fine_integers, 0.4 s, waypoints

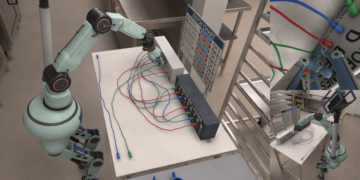R 608 176 55, 43 0 -90, 90 0 43, 17, tips 0 28 100, 11 2 143, -11 3 143. Base. Camera 131 -1050 1037, 18 71 -68, 97 -24 0
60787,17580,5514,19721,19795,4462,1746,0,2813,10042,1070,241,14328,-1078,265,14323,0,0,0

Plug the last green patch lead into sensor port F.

59657,17610,5631,19762,19828,4417,243,0,2804,10035,-729,-125,13239,715,-104,13238,-5,-1,0
